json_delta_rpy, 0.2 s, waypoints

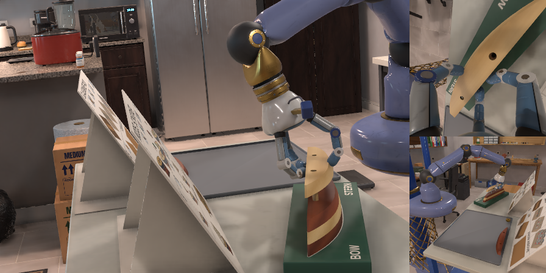R 447 388 118, -37 14 -92, 87 -28 -39, 37, tips 0 -36 139, 16 15 131, -17 14 131. Base. Camera 779 1428 441, -14 -97 -22, -98 16 -9

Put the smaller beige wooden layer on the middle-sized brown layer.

{"arm": {"position": {"x": 0.5, "y": 0.4, "z": -3.1}, "rotation": {"roll": 0.0, "pitch": -0.1, "yaw": 0.0}, "grip": 0.16, "thumb": {"thumb_x": 0.0, "thumb_y": 11.8, "thumb_z": -4.4}, "index": {"index_x": -1.2, "index_y": -5.8, "index_z": -1.8}, "middle": {"middle_x": 1.3, "middle_y": -5.3, "middle_z": -1.5}}}
